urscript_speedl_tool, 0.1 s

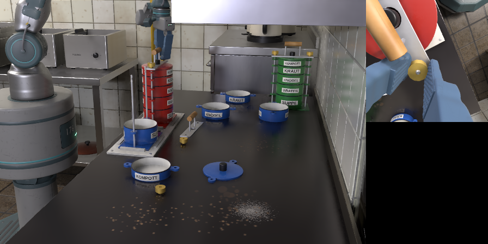R -84 268 1583, -4 100 6, -55 -7 83, 23. Base. Camera 505, 0 32 95, 100 0 0

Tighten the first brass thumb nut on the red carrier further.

speedl(in_tool([0.000, 0.000, 0.000, 0.00, 0.00, 0.00]), a=5)
rq_move(255)
set_base([0.000, 0.000, 0.00])
